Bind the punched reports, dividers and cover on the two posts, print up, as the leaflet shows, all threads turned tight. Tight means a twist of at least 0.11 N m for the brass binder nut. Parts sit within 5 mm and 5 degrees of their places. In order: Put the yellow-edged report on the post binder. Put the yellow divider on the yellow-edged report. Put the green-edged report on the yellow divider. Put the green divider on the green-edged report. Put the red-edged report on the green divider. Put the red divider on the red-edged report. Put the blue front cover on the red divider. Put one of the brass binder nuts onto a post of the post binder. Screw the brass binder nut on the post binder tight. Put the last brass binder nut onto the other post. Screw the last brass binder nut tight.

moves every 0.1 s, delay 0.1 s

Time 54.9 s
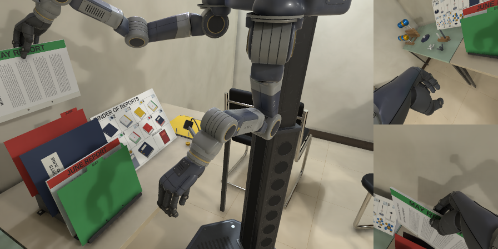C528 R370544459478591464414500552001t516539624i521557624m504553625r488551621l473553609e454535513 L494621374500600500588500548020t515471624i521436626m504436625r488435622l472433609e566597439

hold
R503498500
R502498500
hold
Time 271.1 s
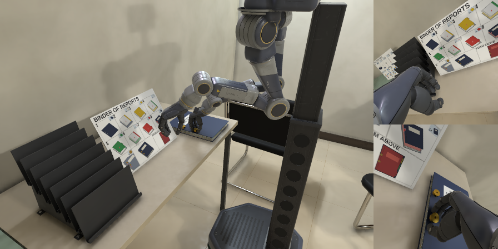C528 R514672564502600500426501567028t516525624i522568625m504567625r487566621l472569609e608603558 L488622471500600500598500481020t515471624i521436626m504436625r488435622l472433609e584596476

R501499501500469501500m500501500
R501500501500470501500
R501500501500470501500r500501500
R501499500501470501500
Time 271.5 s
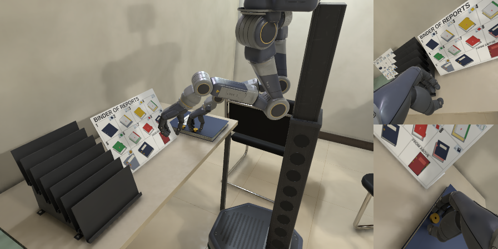C528 R514672565501600499403501525029t515525624i521569625m504568625r487569621l472571609e614602551 L488622471500600500598500481020t515471624i521436626m504436625r488435622l472433609e584597475

R501499500501470501500
R502500500500467500500
R501499499500463500500
R500499499500461500500
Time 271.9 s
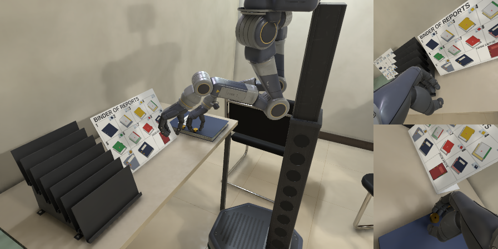C528 R514672565501600500404501471029t515525624i521569625m504569625r487570621l472571609e610602554 L488622471500600500598500481020t515471624i521436626m504436625r488435622l472433609e584597476

R501499500500456500500
R501499501499450500500
R501499501499448500500
R501499501500451500500t500502501i500495500m500496501r500496500l500496500
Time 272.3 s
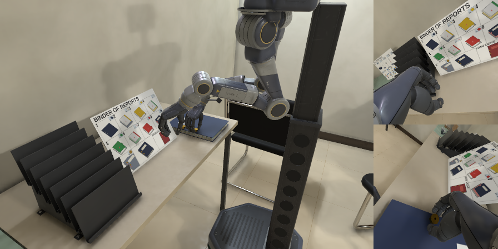C528 R514671565500600500439500421029t515525624i521569625m504569625r487570621l472571609e600603562 L488622471500600500598500481020t515471624i521436626m504436625r488435622l472433609e584597476

R502499500500468500500t500503500m500496500l500495500
R502500500500486500500t500504500i500494500m500495500r500496500l500495500
R502500499500494500500t500505500i500499500m500496500r500496500l500496500
R501500499500496500500m500497500
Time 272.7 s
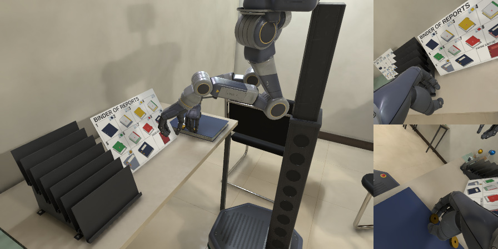C528 R514671565500600500475500403021t515528624i521564626m504564625r487565621l472566609e588600571 L488622471500600500598500481020t515471624i521436626m504436625r488435622l472433609e585596476

R501500500500503500500t499500500i500498500m500499500r500495500l500496500
R501500499500512500500t500506498i500494499m500498499r500494500l500495500
R501500499500525500500t501513496i500491498m500496498
R501500499501536500500t502514496
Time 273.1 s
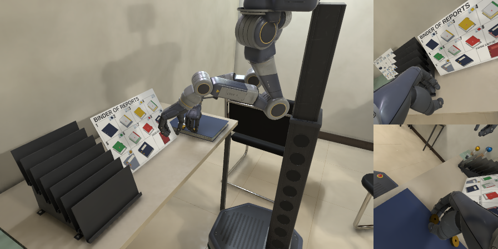C528 R514671565500600500465500406018t515529624i521562626m504563626r487559621l472561609e589600570 L488622471500600500598500481020t515471624i521436626m504436625r488435622l472433609e585596476

R501500499501545500500t502511497i500494498
R501499499500550500500t502512496
R501499499500548500500t502514496i499492497m500495498
R501500499500543500500
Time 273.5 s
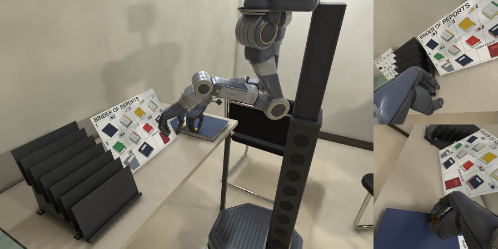C528 R514671565501600500414501450017t515531623i522562626m504564625r487557621l472559609e604603558 L488622471500600500598500481020t515471624i521436626m504436625r488435622l472433609e585596476

R500500500501539500500t503514496i499489497m501493498r500499500l500499500
R500500500501535500500
R501499499501532501500
R501500499500530500500t501512497i499490497
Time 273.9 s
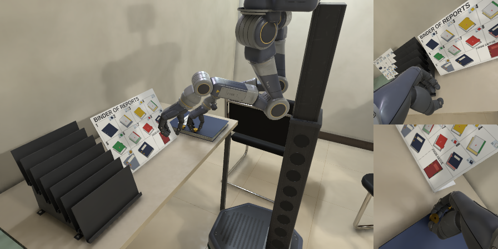C528 R514671565501600500400501504016t516532624i522562626m504563626r487557621l472559609e613602552 L488622471500600500598500481020t515471624i521436626m504436625r488435622l472433609e584596476

R501500499500530500500t501511497i499491497m500494498
R501500499500531500500t501509497i499492497
R501500500500531500500t501508498i499493498m500496499
R501500500500533499500t501507498m501495498
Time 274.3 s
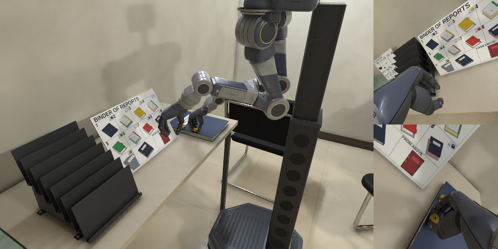C528 R514671565500600500412500547016t515531624i522562626m504563626r487556621l472559609e614602552 L488622471500600500598500481020t515471624i521436626m504436625r488435622l472433609e584597476

R501500500500538499500
R501500500500542500500
R501500501500547500500e449497533
R501500502500551500500
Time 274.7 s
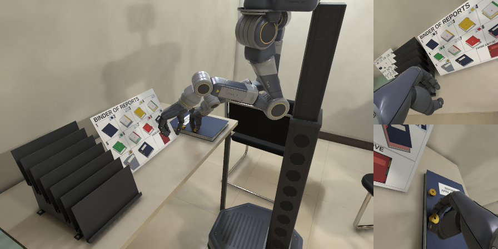C528 R514672565500600500452500588017t516531624i521563626m504563626r487556621l472559609e604603561 L488622471500600500598500481020t515471624i521436626m504436625r488435622l472433609e584596476

R502500502500554499500t501509498
R502499501499554499500t500511497m500497499
R502499500499539500500t500512497
R502499499500517500500t500511497
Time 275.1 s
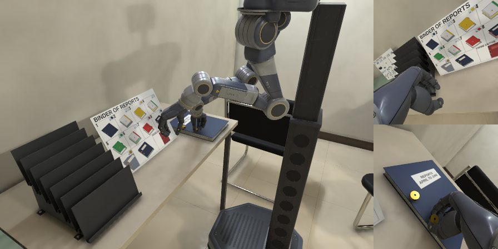C528 R513671565500600500527500596017t516530624i521561626m504562625r487556621l472559609e578598566 L488622471500600500598500481020t515471624i521436626m504436625r488435622l472433609e585597476

Rt501510498
Rt500507498i499496498m500498499
Rt500506498
R501499500499498499500t500503499i500498499m500499499
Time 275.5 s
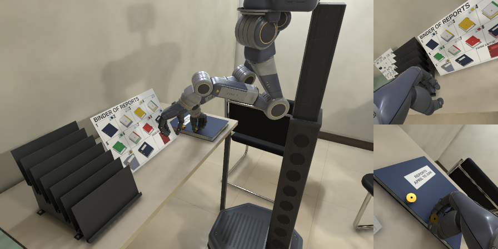C528 R514671565500600501534500594017t516530624i521562625m504562625r487556621l472559609e574597565 L488622471500600500598500481020t515471624i521436626m504436625r488435622l472433609e585596476

R501499500499496499500t499500500i500500501m500501500
R501499499500495500500t500499500i500501500m500502500r500502500l500502500
R501500499500495501500t499497500i500502500m500503500r500504500l500504500
R500500500500481501500t500496500i500504500m500504500r500505500l500505500
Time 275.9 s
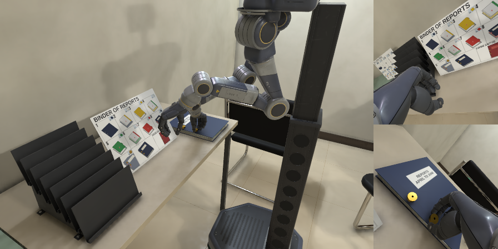C528 R514671565500600500529500596021t516528624i521564626m504564625r487557621l472560609e575597565 L488622471500600500598500481020t515471624i521436626m504436625r488435622l472433609e585596476

R500500500500462500500t499496500i500506500m500505500r500510500l500510500
R501500499499451500500t499498500i500504500m500503500r500509500l500509500
R502500498499449500500
R502499497500451501500
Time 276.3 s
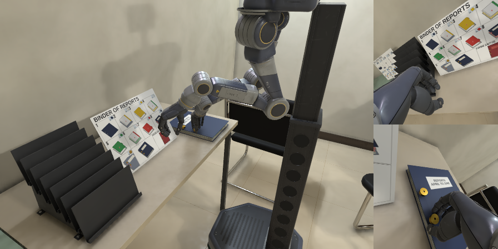C528 R514672565501600499473501596029t516525624i521569626m504569625r487568621l472570609e589601567 L488622471500600500598500481020t515471624i521436626m504436625r488435622l472433609e584597476

R501499497500455501500
R500499499501459501500
R500499500501463501500
R501499501500467501500
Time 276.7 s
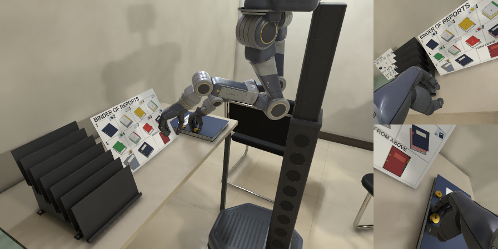C528 R514672564501600500420501560030t515524624i521569626m504569625r487569621l472571609e610603556 L488622471500600500598500481020t515471624i521436626m504436625r488435622l472433609e584597476

R501499501500470501500
R502500501500470501500
R502500501501470501500
R501499500501470501500
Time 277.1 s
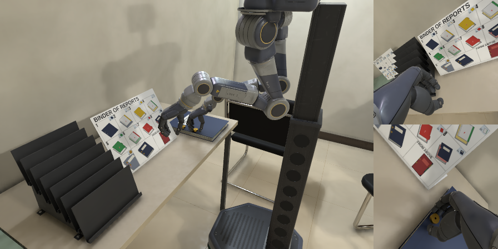C528 R514672565501600500402501518030t515524624i521569626m504569625r487569621l472571609e614602550 L488622471500600500598500481020t515471624i521436626m504436625r488435622l472433609e584597475

R501499500500468500500
R501500500500464500500
R501500500500461500500
R501499499500456500500
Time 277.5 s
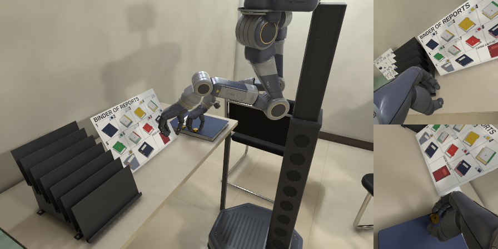C528 R514672565501600500408501462030t515524624i521569626m504569625r487569621l472571609e608603555 L488622471500600500598500481020t515471624i521436626m504436625r488435622l472433609e584597476

R501499500500451500500
R501499500499449500500e460496530
R502499501499449500500t500502500i500497500m500498500r500499500l500498500
R501499500500462500500t500505500i500493500m500495500r500496500l500495500
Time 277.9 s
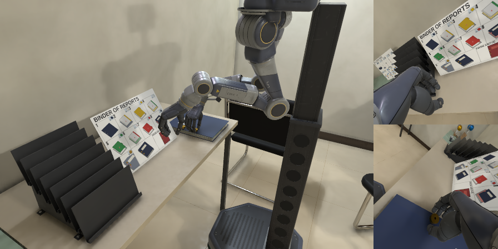C528 R514671565500600500450500414030t515524624i521569626m504569625r487569621l472571609e596602564 L488622471500600500598500481020t515471624i521436626m504436625r488435622l472433609e584597476

R501499500500481500500m500495500l500495500
R502500499500492500500t500504500i500495499m500495500r500496500l500495500
R502500500500495500500t500504500r500496500
R501500500500501500500t500504499i499496499m500499499r500493500l501494500
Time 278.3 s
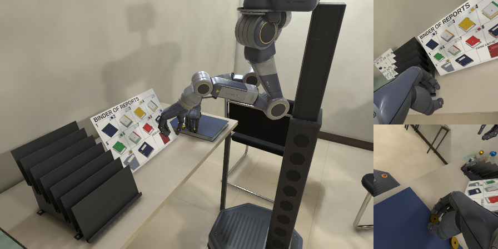C528 R514671565500600500477500403019t515529625i521562625m504563626r487564621l472564609e586600570 L488622471500600500598500481020t515471624i521436626m504436625r488435622l472433609e585596476

R501500499500509500500t501508498i499494499m500499499
R501500499500521500500t501511496i499493498m500498498
R501499499501533500500t501511497i500494498l500499500
R501499499501543500500t501511497i500493498m500496499r500498500l500498500
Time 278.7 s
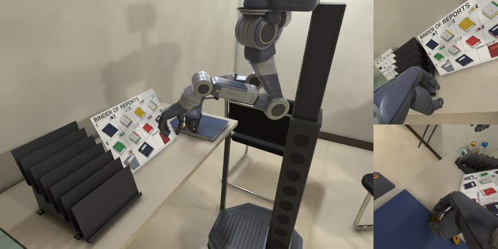C528 R514672565500600500456500410017t515530624i521561625m504563625r487558621l473560609e590601568 L488622471500600500598500481020t515471624i521436626m504436625r488435622l472433609e585596476

R500499499500550500500
R500499499500548500500t502513497i499492498m500495499
R500500500501543500500t503514496i499491497m501494498
R500500500501540500500t503515496i499490497
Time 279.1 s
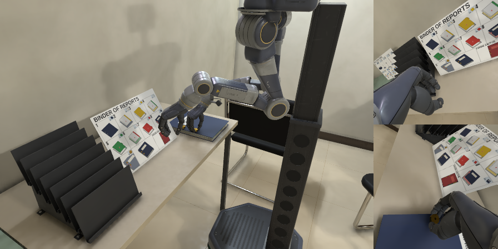C528 R514671565501600500406501467016t515531624i521562626m504563625r487556621l473558609e609603555 L488622471500600500598500481020t515471624i521436626m504436625r488435622l472433609e584596476

R501500500500536501500t502512496i499491497
R501500500500532501500t501511496m500495498
R501500499500530500500t501510497i500492497
R501500499500530500500
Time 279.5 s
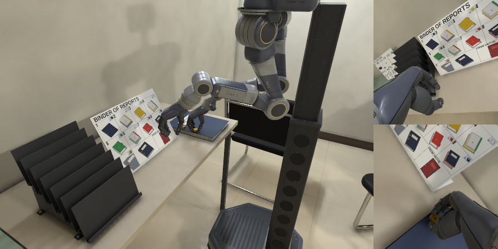C528 R514672565500600500401500510016t515531624i521562626m504563625r487556621l473558609e614602552 L488622471500600500598500481020t515471624i521436626m504436625r488435622l472433609e584596476

R501500499500531499500t502512496i499491497
R501500500500531499500t502514496i499490497m500494498
R501500500500532500500
R501500500500536500500t502514496
